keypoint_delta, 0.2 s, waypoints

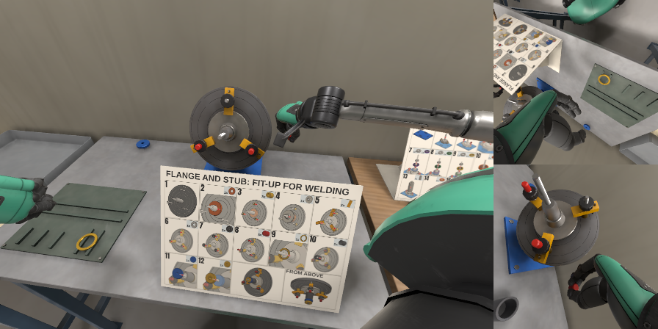R 129 346 521, 23 90 36, -55 -19 81, 6, tips 16 35 125, 23 53 125, 6 60 126, -10 42 56, -22 42 51. L -433 323 273, -46 47 75, -74 -67 -4, 30, tips 15 -24 124, 23 -69 125, 7 -69 125, -10 -40 66, -21 -39 60. Base. Head -29 40. Camera 566, 1 66 75, 100 -1 0

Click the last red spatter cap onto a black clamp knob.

R465476468505486533508488519t500512496i499497499m500491496r500501499l500500500 L500500501496498499503504499t500500500r500500499l500500500 B500500500
